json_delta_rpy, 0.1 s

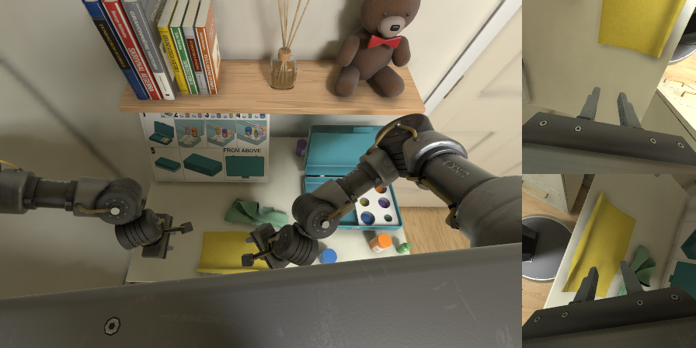R 284 -5 906, 23 42 -88, 80 42 41, 40. L 335 244 882, 14 0 -99, -98 15 -14, 32. Base. Head -6 60. Camera 117 -6 1619, 49 -5 -87, -10 -99 0

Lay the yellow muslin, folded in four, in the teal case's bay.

{"right": {"position": {"x": -2.0, "y": 1.8, "z": -1.9}, "rotation": {"roll": 0.6, "pitch": 0.7, "yaw": 4.0}}, "left": {"position": {"x": 6.3, "y": 7.3, "z": 1.2}, "rotation": {"roll": 0.2, "pitch": 0.0, "yaw": 0.0}}}
